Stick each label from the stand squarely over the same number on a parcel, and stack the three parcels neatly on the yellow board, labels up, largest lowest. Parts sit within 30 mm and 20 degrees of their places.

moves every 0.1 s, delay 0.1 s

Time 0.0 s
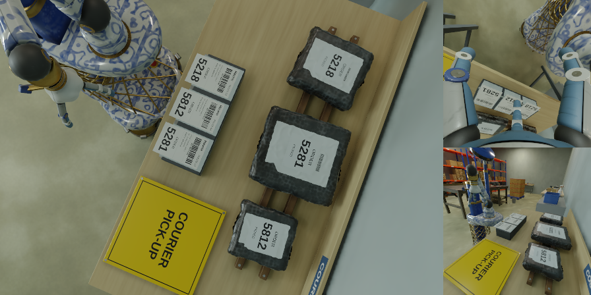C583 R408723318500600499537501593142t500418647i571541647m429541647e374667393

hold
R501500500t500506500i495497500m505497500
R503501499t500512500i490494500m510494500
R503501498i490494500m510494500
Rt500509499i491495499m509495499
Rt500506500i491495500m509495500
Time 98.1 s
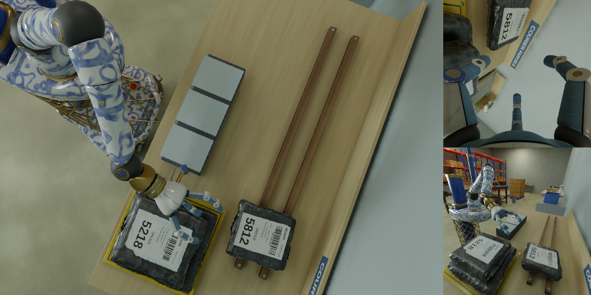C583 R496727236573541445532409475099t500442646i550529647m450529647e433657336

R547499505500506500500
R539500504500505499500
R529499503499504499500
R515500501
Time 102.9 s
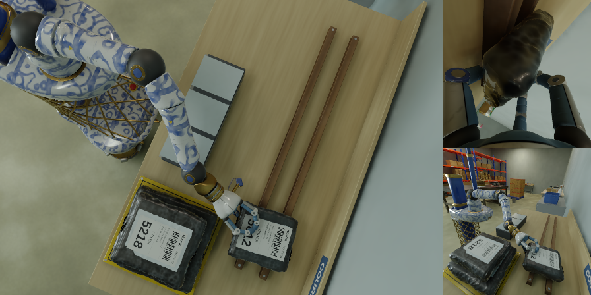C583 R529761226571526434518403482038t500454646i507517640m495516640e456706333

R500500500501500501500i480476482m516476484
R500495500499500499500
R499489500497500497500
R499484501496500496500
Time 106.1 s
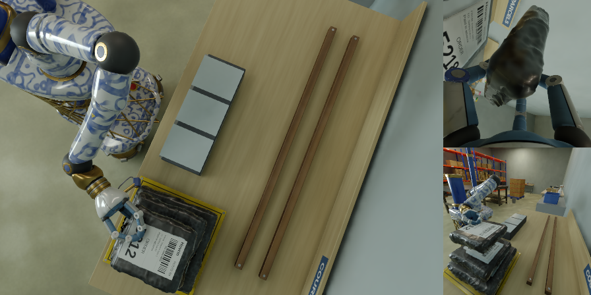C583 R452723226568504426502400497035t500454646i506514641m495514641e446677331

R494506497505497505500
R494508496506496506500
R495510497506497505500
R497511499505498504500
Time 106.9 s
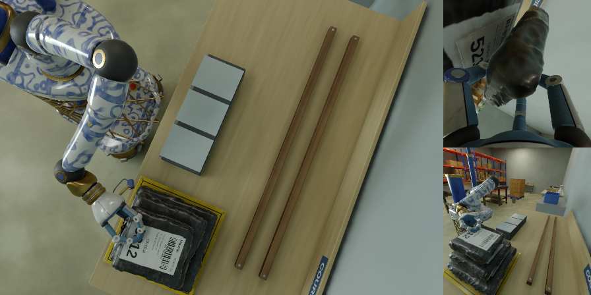C583 R449732224570522432516402485035t500454646i506514641m495514641e445678326

Re500501499
hold
hold
hold
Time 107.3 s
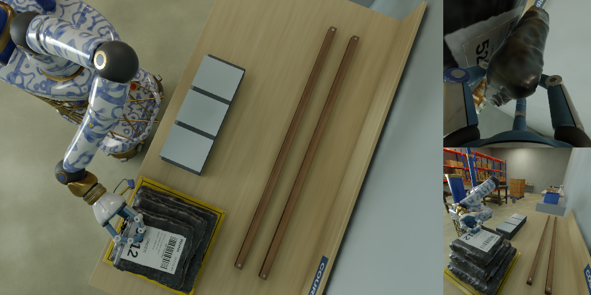C583 R449733224570523432517403484035t500454646i506514641m495514641e445679326

hold
R500499501
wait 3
R501497500501500501500t500518497i489490492m510490492
R501496499502500502500t500501500i499500500m501500500
R501496498502500501500t500499500i501500500m499500500
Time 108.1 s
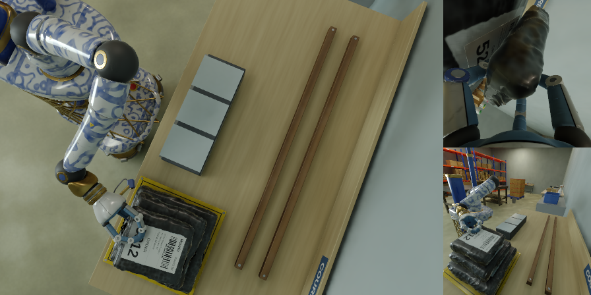C583 R450733224569524432517403483035t500454646i506514641m495514641e445679327

R502496498501500501500t500499500i501501500m499501500
R502496499502500502500t500499500i501501500m498501500
R502497500503500502500t500499500i502502500m498501500
R501498500503500503500t500494500i515505502m485505503
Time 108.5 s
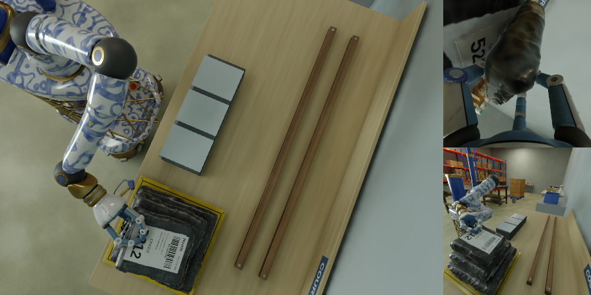C583 R450731223569529433520404480041t500448646i508515642m493515641e444676328

R500499500504500505500t500488500i528509504m471509505
R499499501505500505500t500482500i535512504m465512505
R498500501505500505500t500480499i532512503m468512503e499497503
R495500504505500505500t500481498m479508501
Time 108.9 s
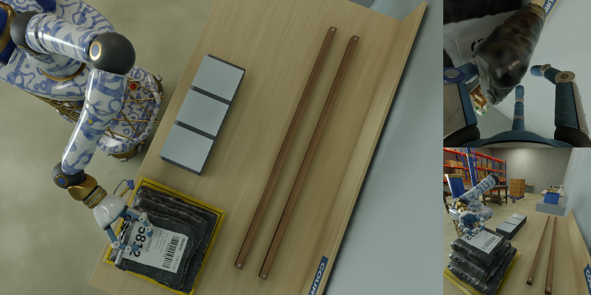C583 R451732223567536435526407475078t500436646i531522646m470522646e444675329

R491501509505500504500t500482497i511504500
R487502513503500503500t500483496m495501499
R485503516e500496506
R483503517t500485495e499496505
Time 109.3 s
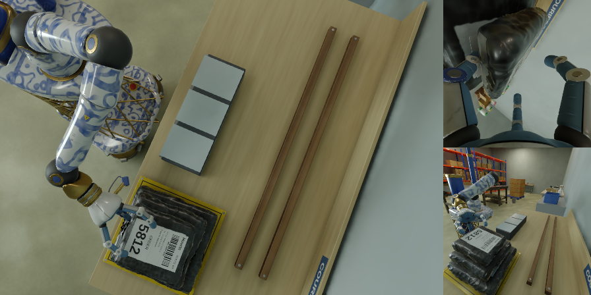C583 R447731227565542437530409470109t500430648i551530647m449530647e443672331

R483500517t500479494i506503500m494503500e497494504
R483489516t500477493i511506500m489506500e495488508
R485476515t500493499i515508500m485508500e492482512
R485469516t500505503i515508499m485509499e489478516
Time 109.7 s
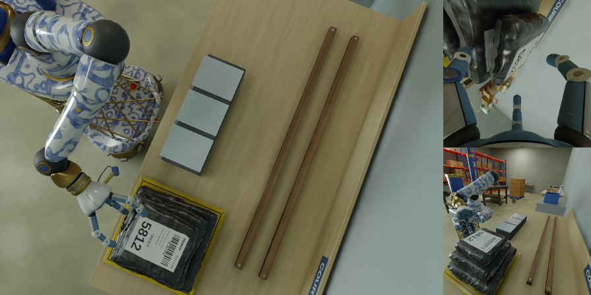C583 R440729233564543437531410470129t500411643i556533647m444532647e442669334

R485465516t500508505m490506500e488477518
R484464515t500506503m495503500e487478519
R485465514e488481518
R487470512e490485516
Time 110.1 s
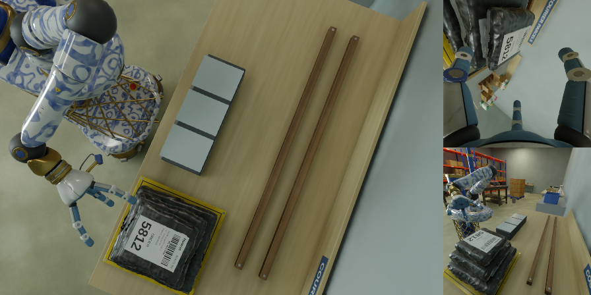C583 R433715240564544437531410470142t500416646i571541646m429541646e437659342

R490477510500500499500e492489512
R494487506e496495506
hold
hold
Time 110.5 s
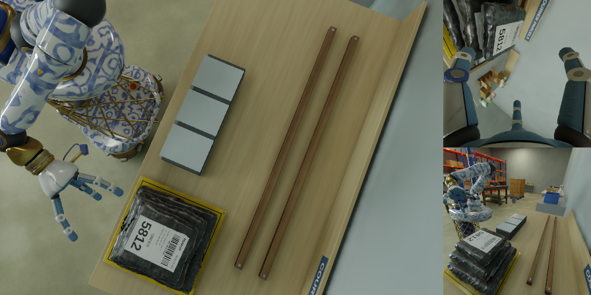C583 R429705245565543437531410470142t500418647i571541646m429541647e434654347

hold
R500499500
hold
hold
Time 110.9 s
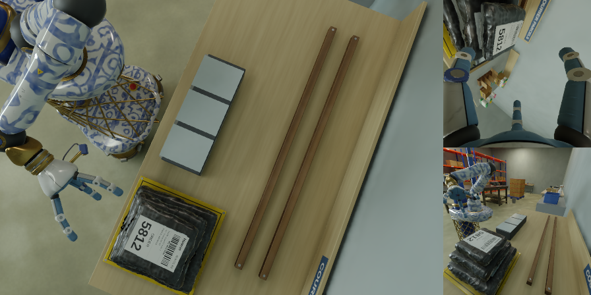C583 R429705245565543437531410470142t500418647i571541646m429541647e434654347

hold
hold
hold
hold
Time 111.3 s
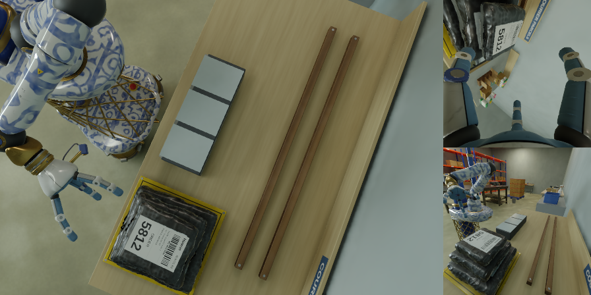C583 R429704245565543437531410470142t500418647i571541646m429541647e434654347

done
